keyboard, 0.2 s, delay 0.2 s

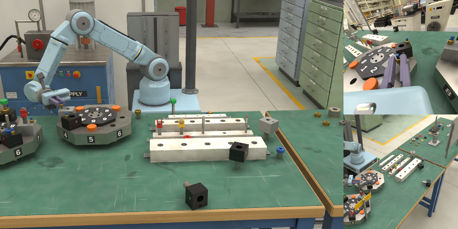R -423 529 1316, 66 -1 -76, -76 -1 -66, 11. Base. Camera 655, 0 40 92, 100 0 0

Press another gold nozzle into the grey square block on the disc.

> f2 x11
